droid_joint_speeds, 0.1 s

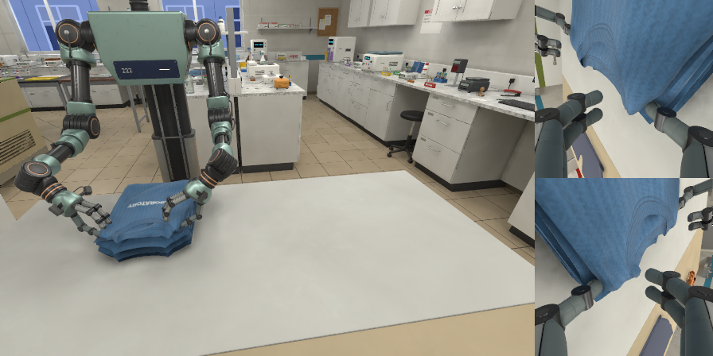R joints 15 5 71 52 -72 -79, 563 -120 900, 28 69 -67, 25 62 74, 50, tips 0 -34 145, 12 32 146, -12 33 146. L joints 15 3 72 50 -72 -78, 560 104 901, 28 -69 -67, -25 62 -74, 50, tips 0 34 145, 12 -32 146, -12 -33 146. Torso joints 861. Base. Camera 1254 300 1412, -87 12 -48, 14 99 -1

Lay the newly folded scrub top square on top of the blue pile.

[0.00, -0.04, 0.00, -0.04, 0.01, 0.01, 0.60, 0.000, 0.000, 0.000, 0.000, 0.000, 0.000, 0.000, 0.000, 0.000, 0.01, -0.05, -0.02, -0.05, 0.02, 0.00, 0.60, 0.000, 0.000, 0.000, 0.000, 0.000, 0.000, 0.000, 0.000, 0.000, 0.000, 0.000, 0.000, 0.00]
